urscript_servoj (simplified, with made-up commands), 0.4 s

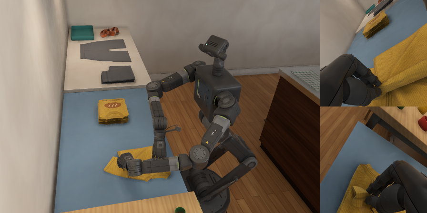R joints 76 -8 -93 78 70 -55 8, 374 225 48, -2 -11 -99, 17 98 -11, 1, tips 14 36 125, 21 50 126, 4 52 126, -13 48 122, -28 49 110. L joints 61 40 -60 55 122 -69 -85, 565 224 47, 5 -32 -95, -16 93 -33, 0, tips 15 -39 125, 22 -52 126, 5 -50 125, -12 -47 121, -28 -49 109. Torso joints 277. Base. Camera 720 1297 1153, -24 -80 -55, -97 24 6
right: servoj([1.3281, -0.1318, -1.6172, 1.3551, 1.2164, -0.9659, 0.1315])
right: rq_move(253)
right: set_thumb([0.014, 0.036, 0.125])
right: set_index([0.021, 0.050, 0.126])
right: set_middle([0.004, 0.052, 0.126])
right: set_ring([-0.013, 0.048, 0.122])
right: set_little([-0.028, 0.049, 0.110])
left: servoj([1.0683, 0.6989, -1.0540, 0.9617, 2.1367, -1.2089, -1.4816])
left: rq_move(255)
left: set_thumb([0.015, -0.039, 0.125])
left: set_index([0.022, -0.052, 0.126])
left: set_middle([0.005, -0.050, 0.125])
left: set_ring([-0.012, -0.047, 0.121])
left: set_little([-0.028, -0.049, 0.109])
set_torso([0.277])
set_base([0.000, 0.000, 0.0000])

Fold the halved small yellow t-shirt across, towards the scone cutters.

right: servoj([1.2901, -0.1850, -1.6141, 1.2790, 1.1919, -0.9904, 0.1049])
right: rq_move(255)
right: set_thumb([0.020, 0.079, 0.102])
right: set_index([0.018, 0.027, 0.114])
right: set_middle([0.005, 0.039, 0.119])
right: set_ring([-0.012, 0.047, 0.122])
right: set_little([-0.027, 0.049, 0.109])
left: servoj([1.0111, 0.6603, -0.9918, 0.8435, 2.2166, -1.2550, -1.6241])
left: set_thumb([0.020, -0.079, 0.102])
left: set_index([0.018, -0.027, 0.114])
left: set_middle([0.005, -0.041, 0.120])
left: set_ring([-0.012, -0.047, 0.122])
set_base([0.000, 0.000, -0.0001])
